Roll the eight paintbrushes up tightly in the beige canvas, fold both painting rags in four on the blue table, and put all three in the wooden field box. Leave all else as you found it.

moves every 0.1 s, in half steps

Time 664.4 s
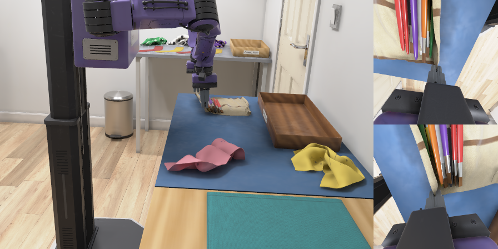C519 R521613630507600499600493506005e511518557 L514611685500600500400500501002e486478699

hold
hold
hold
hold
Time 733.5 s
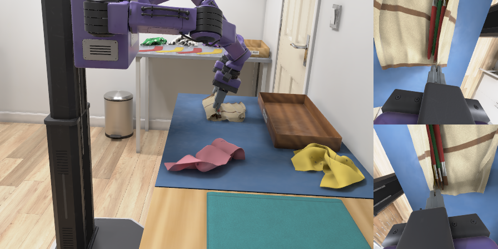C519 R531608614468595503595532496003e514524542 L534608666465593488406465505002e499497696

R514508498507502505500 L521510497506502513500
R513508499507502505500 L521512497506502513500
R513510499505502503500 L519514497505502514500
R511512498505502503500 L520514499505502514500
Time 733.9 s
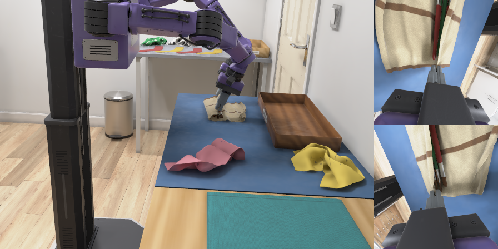C519 R533609614466594507594535496003e513526542 L538610666458590492409458505002e504502691

R511512498505502503500 L517514498505502514500
R510508499504502505500 L514514498505502512500
R506506500504502505500 L509510498505502509500
R503504500 L504506499
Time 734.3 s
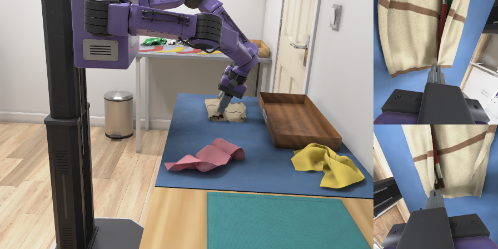C519 R535611614464593510593537496003e513528542 L540612666451587495413451505002e507508686

L503502500
hold
hold
hold
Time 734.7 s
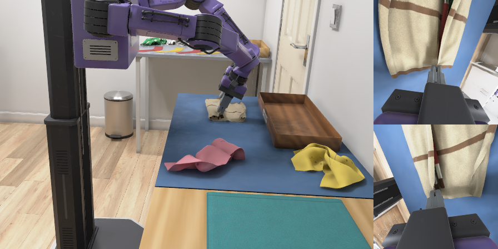C519 R535611614463592511593537496003e513529542 L541612666450587495413450504002e508509685

hold
hold
hold
hold
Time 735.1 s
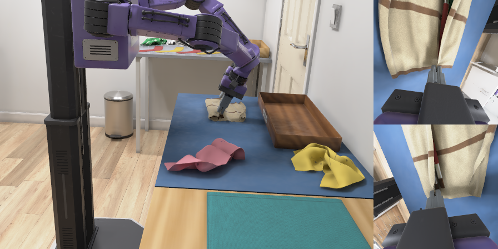C519 R535611614463592511593537496003e513529542 L541613666450587495413450504002e508509685

hold
hold
hold
hold
hold
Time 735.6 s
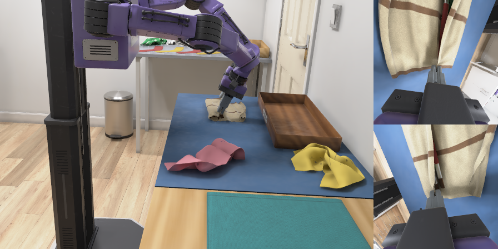C519 R535611614463592511593537496003e513529542 L541613666450587495413450504002e508509685

hold
hold
hold
hold
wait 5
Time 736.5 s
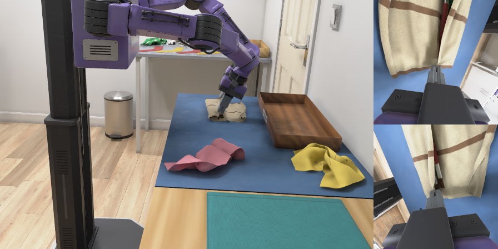C519 R535611614463592511593537496003e513529542 L541613666450587495413450504002e508509685

R503498500500500500506 L503500500498500501510
R507498499500500500513 L507498499498500501514
R513496499 L511498498
R517498498 L517496498
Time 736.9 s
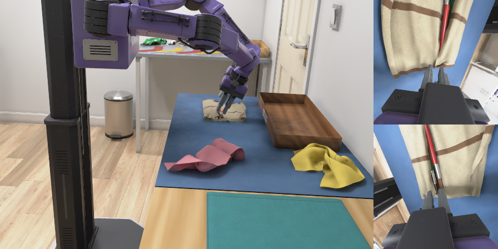C519 R536611614463592511593537496016e513529542 L541612666450586495414450505016e508510685

R518498500 L520496499
R521498500 L526496499502500499500
R528496499499500496500 L533494498502500493500
R537496500498500491500 L541492499502500485500
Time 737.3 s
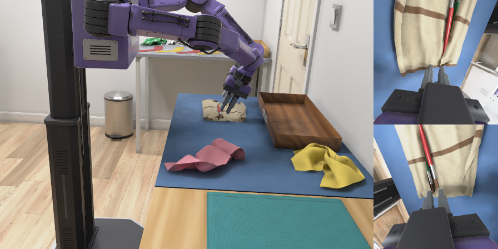C519 R540610613463592511593537496016e513529545 L546612665450587495413451504016e509512682

R541494499495500486500 L541490499502500477500
R540494500494498481505 L541488499500500473505
R537492503494498478500e499488508 L537488500501500470500
R534492502493498477504e500488506 L535488501502502469506
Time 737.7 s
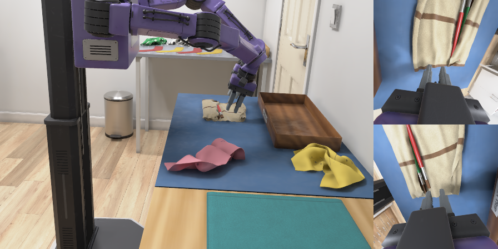C519 R546609614472596508596528496021e513528547 L553610665463593496407463504021e508508683

R532494504493500477500 L533490501502502469500
R530496503493500477505 L531494499503502470506
R528500502494500478500 L528496499502500469500
R525502502494498478505 L527500500502500469505
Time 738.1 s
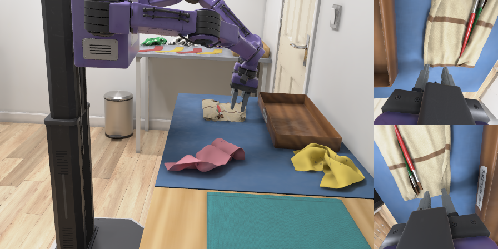C519 R552609614485599504599515495030e513526549 L558609665480598498402480505033e506502684

R523504502494498478500 L523504499501500470500e491478511
R517506501494498478500 L518508500502502472500e491482511
R513508499496500483500 L513508499502500477500
R508506501497500487500 L508508501501500483500
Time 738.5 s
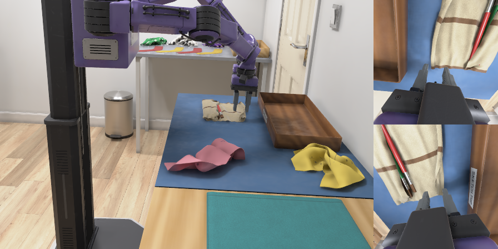C519 R555610614497600501600503496035e513524549 L562610666496600499400496505038e505499686

hold
L502502499500500497503
hold
R500500500
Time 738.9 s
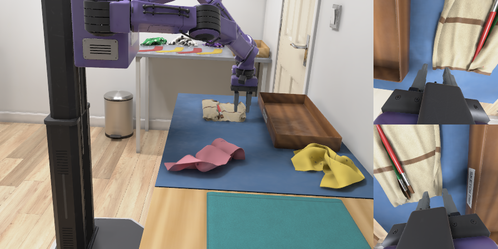C519 R555610614500600500600500495035e513523550 L562611665500600499400500505041e505498686

L500500500
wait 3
R500506500 L500506500500500500497
R499512498500500497496 L501512502500500500496
R499518498 L501520502500500500496
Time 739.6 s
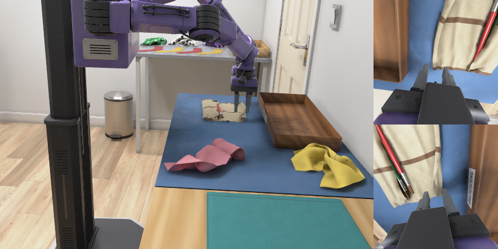C519 R555611614500600500600500495034e513523550 L562611665500600499400500505037e505499686

R499522498500500497497 L501524502
R499524498500500497500 L501526502500500500497
R499526498 L503526500
R499522498500500497500 L503524500
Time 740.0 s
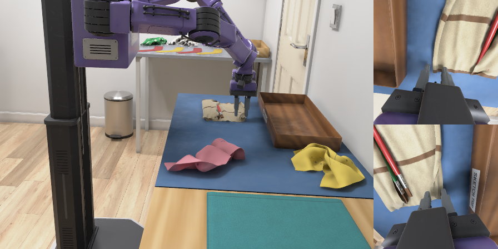C519 R555615614502600500600498495028e512525550 L563616666500600499400500505031e506502685

R500518500 L503520500
R500512500
R500506500499500498497
L500500500500500500497
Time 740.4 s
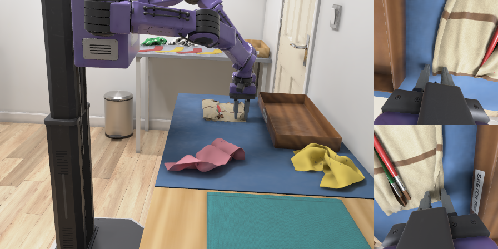C519 R555617614503600500600497496028e512526551 L563618666500600499400500505031e507504685

hold
hold
hold
hold
R500500500500500500496 L500500500502500499496
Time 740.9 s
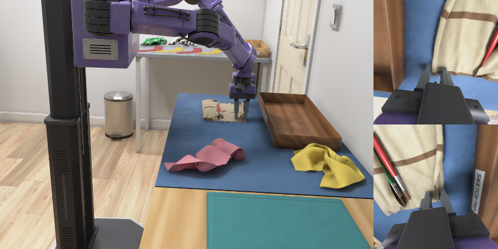C519 R555617614503600500600497496025e512526551 L563618666500600499400500505024e507504685

hold
L497500500500500500496
hold
hold
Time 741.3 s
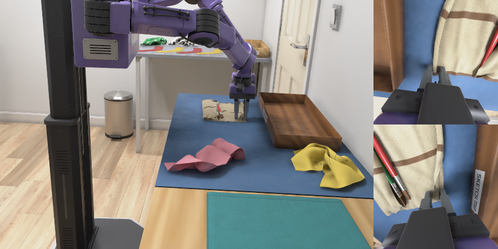C519 R555617614503600500600497496024e512526551 L563618666500600500400500505020e507504685

hold
hold
hold
R500500500500500500496 L500500500500500500496
hold
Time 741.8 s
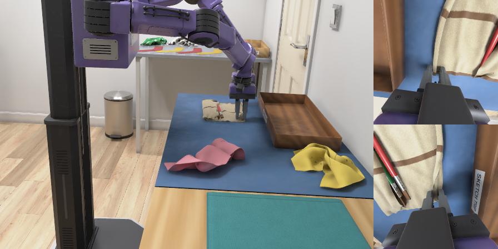C519 R555618614503600500600497495017e512526551 L563618666500600499400500505020e507504685

R500500500500500500496 L500500500500500500496
hold
hold
hold
R502500499500500500497 L500498500500500500496
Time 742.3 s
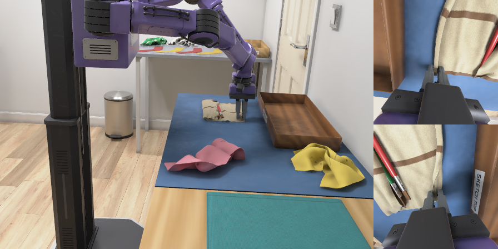C519 R555618614503600500600497495013e512526551 L563618666500600499400500505014e507504685

hold
R502500499500500500497 L499498498500500500497
L497500500
R500500500500500500505
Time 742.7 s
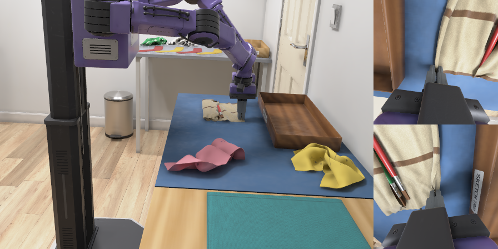C519 R556617614503600500600497496003e512526551 L563618666500600499400500505008e507503685

hold
hold
R500500500500500500497
hold
